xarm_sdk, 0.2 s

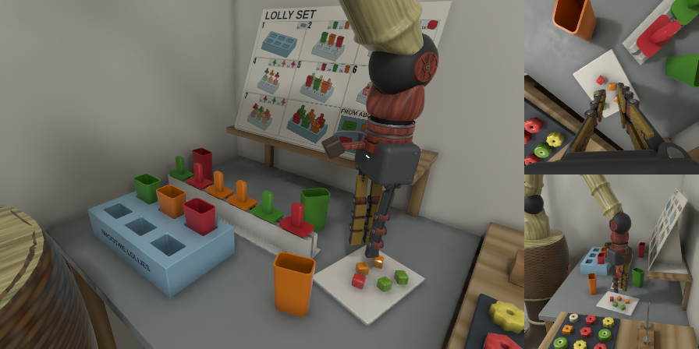R 526 -338 79, -1 0 -100, 74 67 0, 24. Camera 74 -431 394, 75 51 -42, 57 -82 1
arm.set_servo_cartesian([526.1, -337.8, 79.5, -179.9, -0.5, 132.4])
arm.set_gripper_position(154)

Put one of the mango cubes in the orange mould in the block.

arm.set_servo_cartesian([525.5, -337.5, 69.6, -180.0, -0.1, 129.7])
